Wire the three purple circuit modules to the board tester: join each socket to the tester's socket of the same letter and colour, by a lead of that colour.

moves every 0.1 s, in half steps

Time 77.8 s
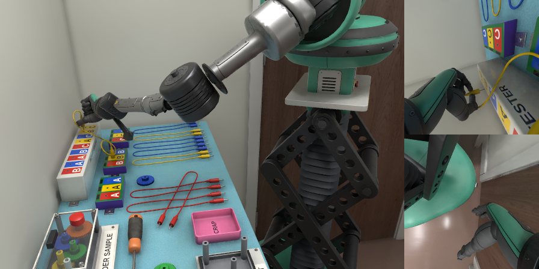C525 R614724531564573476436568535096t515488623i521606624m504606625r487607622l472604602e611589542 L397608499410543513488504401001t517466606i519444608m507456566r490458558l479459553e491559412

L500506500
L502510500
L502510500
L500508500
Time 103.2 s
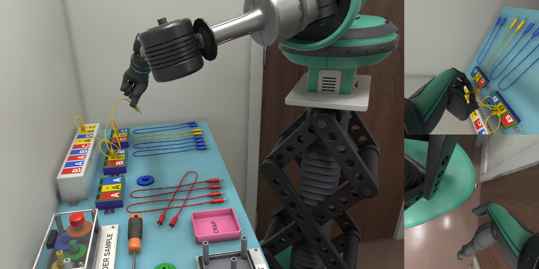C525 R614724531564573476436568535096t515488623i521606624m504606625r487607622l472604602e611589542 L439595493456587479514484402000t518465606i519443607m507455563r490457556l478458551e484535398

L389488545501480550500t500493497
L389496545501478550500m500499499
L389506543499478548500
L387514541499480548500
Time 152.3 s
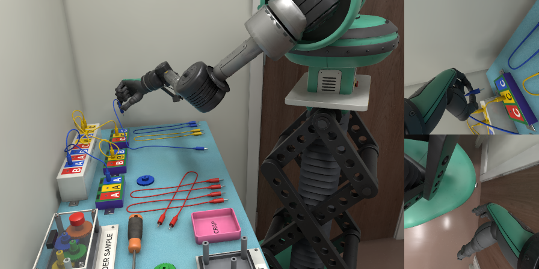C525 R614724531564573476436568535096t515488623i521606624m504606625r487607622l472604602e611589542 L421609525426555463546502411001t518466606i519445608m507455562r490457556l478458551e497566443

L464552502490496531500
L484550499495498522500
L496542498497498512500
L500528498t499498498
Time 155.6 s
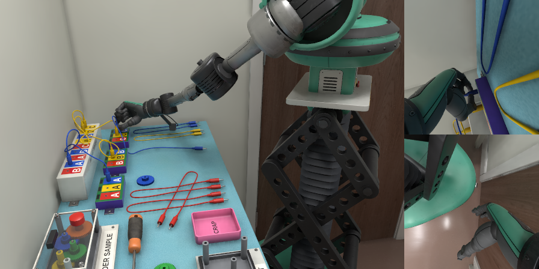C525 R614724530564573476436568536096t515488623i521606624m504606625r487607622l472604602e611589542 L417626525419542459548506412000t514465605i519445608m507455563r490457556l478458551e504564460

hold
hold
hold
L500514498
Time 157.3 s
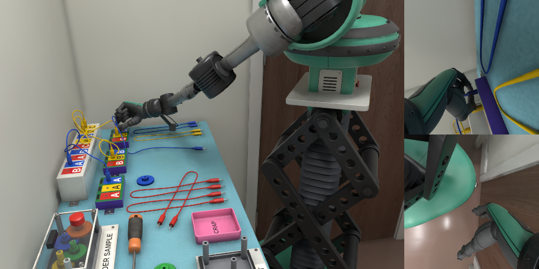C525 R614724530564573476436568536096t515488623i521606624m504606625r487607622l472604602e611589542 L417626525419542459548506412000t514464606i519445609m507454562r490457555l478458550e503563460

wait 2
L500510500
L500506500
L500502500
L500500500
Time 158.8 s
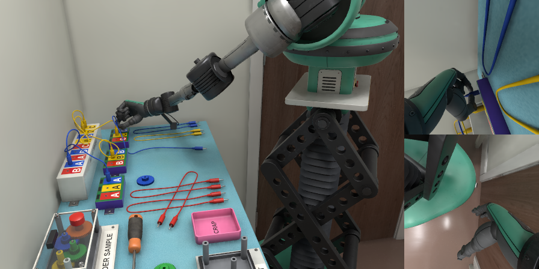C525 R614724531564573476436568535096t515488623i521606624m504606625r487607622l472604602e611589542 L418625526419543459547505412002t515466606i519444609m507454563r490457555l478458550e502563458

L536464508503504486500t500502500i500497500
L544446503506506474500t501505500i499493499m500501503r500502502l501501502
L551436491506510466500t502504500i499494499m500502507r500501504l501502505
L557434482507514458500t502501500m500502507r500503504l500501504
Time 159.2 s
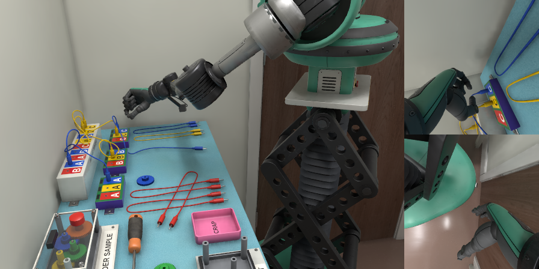C525 R614724531564573476436568535096t515488623i521606624m504606625r487607622l472604602e611589542 L429614526427559466542500409009t516471606i518437608m507456568r490458559l478460554e496564444

L568440472507516454500m499500506r500501506l501501505e468484414
L576446465507516452500m499500504r500501503l501501504
L581458459505516450500m500500503r500500502l501501504
L583468455505516448500r500500502l500500502
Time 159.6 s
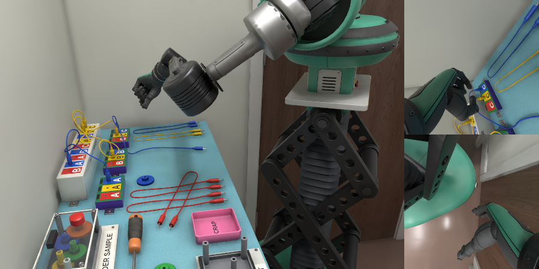C525 R614724531564573476436568535096t515488623i521606624m504606625r487607622l472604602e611589542 L446605520448582477530492405009t517470606i518436608m506457573r490460563l479461559e491561426

L583480453507514448500
L583490451507514448500m500500501r500500502l500500501
L583502449507516448500r500500502
L582512449507516448500
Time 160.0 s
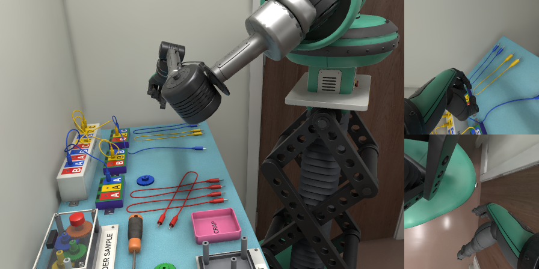C525 R614724531564573476436568535096t515488623i521606624m504606625r487607622l472604602e611589542 L464604510478597487515490402008t517470606i518436608m506457574r490460566l479461560e492560412

L579524451507516448500
L577534455507516448500
L573546457507514448500
L567558460507514450500
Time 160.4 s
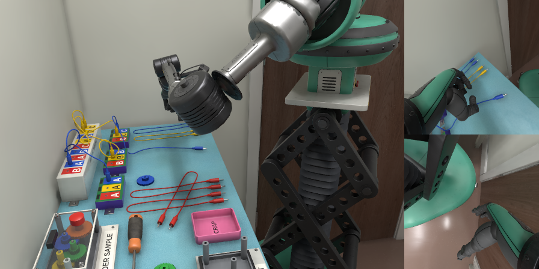C525 R614724531564573476436568535096t515488623i521606624m504606625r487607622l472604602e611589542 L480611502508599492502492400008t517470606i518436608m506457574r490460566l479461560e496561401

L552566465507514452500
L540570475507514456500
L525566484504512464500
L513556491504508472500e506520524
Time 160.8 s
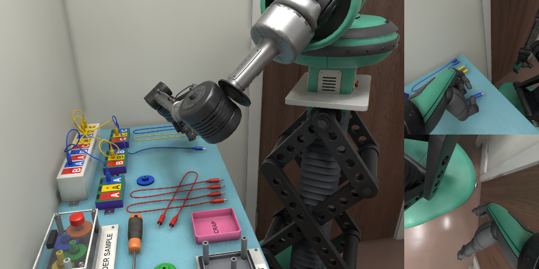C525 R614724531564573476436568535096t515488623i521606624m504606625r487607622l472604602e611589542 L490626496539592494490498401008t517470606i518436608m506457574r490460566l479461560e501565400

L506542496503506482500
L502530498501504490500
L502516500
L500504500
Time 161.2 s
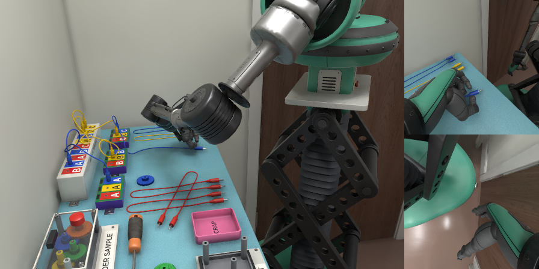C525 R614724531564573476436568535096t515488623i521606624m504606625r487607622l472604602e611589541 L491631496545589494487500401008t517470606i518436608m506457574r490460566l479461560e501568404

hold
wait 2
L500508504
L499516508
L501524510
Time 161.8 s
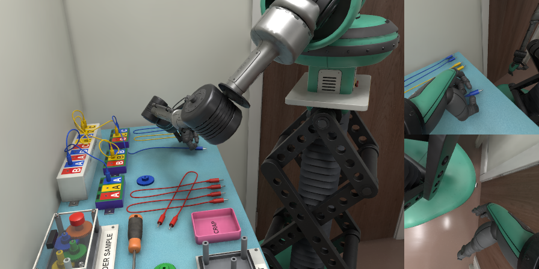C525 R614724531564573476436568535096t515488623i521606624m504606625r487607622l472604602e611589541 L491632496545589494487500401008t517470606i518436608m506457574r490460566l479461560e501569405

L501526508
L502522504
L500514500
L500506500
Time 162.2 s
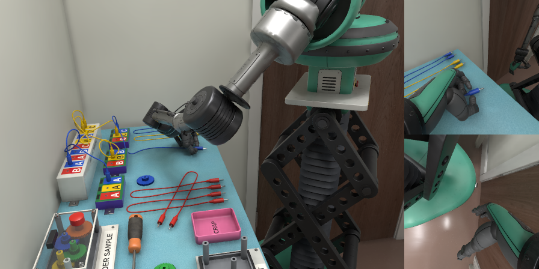C525 R614724531564573476436568535096t515488623i521606624m504606625r487607622l472604602e611589541 L491637497545589494487500401008t517470606i518436608m506457574r490460566l479461560e502570407

hold
hold
Lt500498501i500503500
Lt500495500i500505500
hold
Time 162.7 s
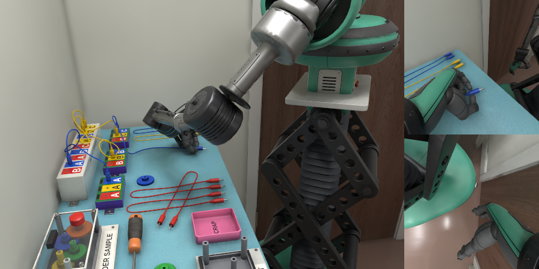C525 R614724531564573476436568535096t515488623i521606624m504606625r487607622l472604602e611589541 L491637498545589494488500401004t518467606i518440608m506457574r490460566l479461560e502570408

Lt500497500i501505500
Li501505500
Lt500502500i500501500
Lt500499498i500502498m500500499r500500499l500500499
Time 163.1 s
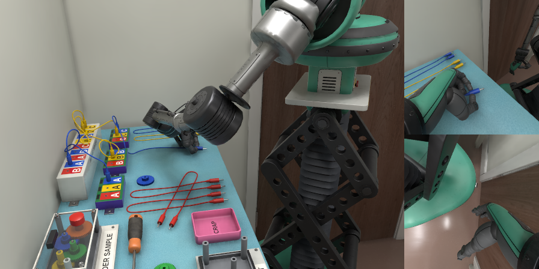C525 R614724531564573476436568535096t515488623i521606624m504606625r487607622l472604602e611589541 L491637498545589494488500401002t518467606i519442608m506457574r490460566l479461560e502570408

Lt500496497i500504497m500500497r500500497l501500497
Lt501495497i501505497
Lt500497499i500504499m500500497r500500497l501499497
Lt500499500i500502500m500500497r500500497
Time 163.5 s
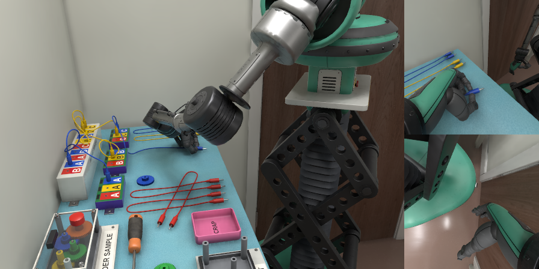C525 R614724531564573476436568535096t515488623i521606624m504606625r487607622l472604602e611589541 L491637498545589494488500401000t518465605i519443607m507457571r490460562l479460556e502570408

Lm500500497l500500498
Lt500498499i500503499m500500497r500500497l500500498
L500500500t500497499i501504499m500500497l500500498
L500490500t500496498i501504498m500500497r500499498l500499498
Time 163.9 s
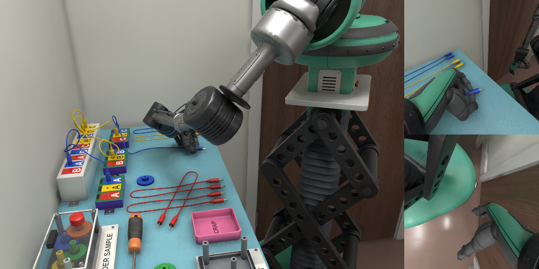C525 R614724531564573476436568535096t515488623i521606624m504606625r487607622l472604602e611589541 L491637498545589494488500401000t518465605i519443607m507457567r491460559l479460554e502570408

L500476500500500504500t500495498i501505498m500500497r499499498l500499498
L496456500501500512500t500497499i500503498m500499498
L490438497503498520500t500499500i500502499r499499499l500499499
L476420496504498530500t500498499m500499500
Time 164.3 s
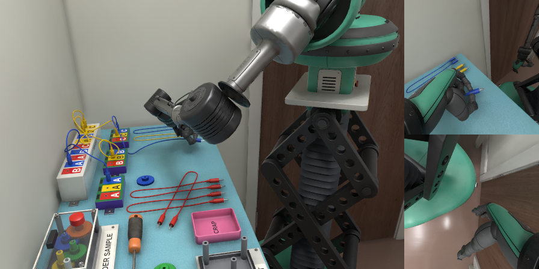C525 R614724531564573476436568535096t515488623i521606624m504606625r487607622l472604602e611589541 L489627497535594495488500401001t518465606i519443607m507456564r490459557l478459552e501567403

L460406495503498538500i501503499r500499500
L438404494505496546500t501496498i501504498
L420410493505496548500m500500499r500499499
L406422492505496550500l500500499
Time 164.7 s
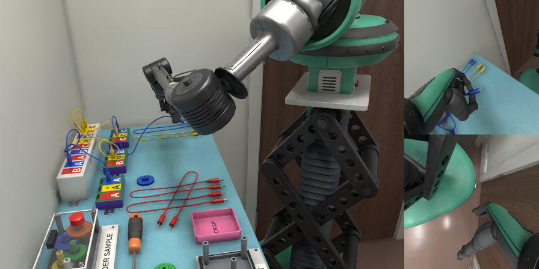C525 R614724531564573476436568535096t515488623i521606624m504606625r487607622l472604602e611589541 L474608496502600499491499400001t518465606i519443607m507455564r490458557l478458552e497558395

L398434491505496550500t500497499i500503499r500499499
L390446489507498551500t500498499i500502499l501500500e487470485
L387456489505498552500m500500501r500500501l501500501
L382466490505496552500m500500502
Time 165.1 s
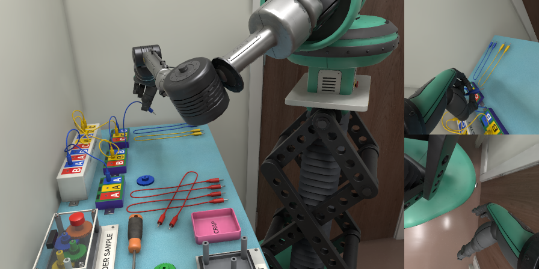C525 R614724531564573476436568535096t515488623i521606624m504606625r487607622l472604602e611589542 L449597494465594502493500400001t518465606i518443608m507455564r490457557l479458552e495552392

L380474490507496553500r500501501l500501501
L378484490507496551500i501503498
L378494490505496552500t501497499i501504498m500500499r500500499
L376506492505496552500t501496498r500499499l500499499
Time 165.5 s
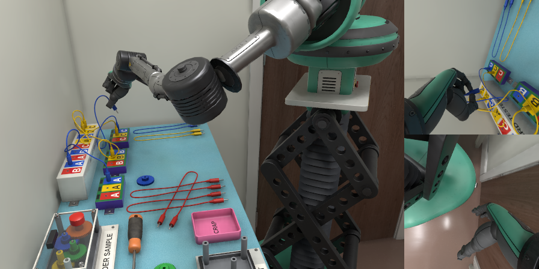C525 R614724531564573476436568535096t515488623i521606624m504606625r487607622l472604602e611589542 L422593492433574504496502400001t518465606i519443607m507455565r490458557l478459552e494552394

L380518492505496552500t501495498i501505498m500500498r500499499
L394532493505496548500i501505497
L414544494505498542500t500494497
L446552496504498530500t500493497i500507497r500500499
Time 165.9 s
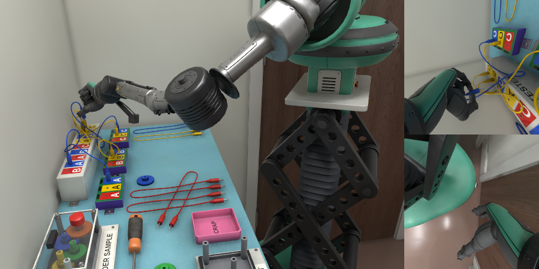C525 R614724531564573476436568535096t515488623i521606624m504606625r487607622l472604602e611589542 L400599490413549505497504400000t518465605i519444607m507455563r490457557l478458551e494559401

L474554498503498522500
L492544499i501506497m500499500
L500530498500500506500
L500514498t501495498i501504498
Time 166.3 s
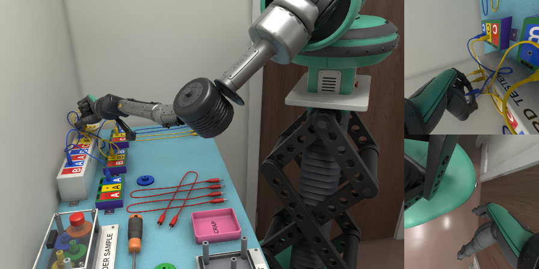C525 R614724531564573476436568535096t515488623i521606624m504606625r487607622l472604602e611589542 L398606490410542505497504400001t518465606i519444608m507455563r490457556l478458551e498565406

Lt501497499i501503499
Lm500501501r500500501l501500501
Lm500501502r500500502l501501501
Li500503498m500501502l501501502
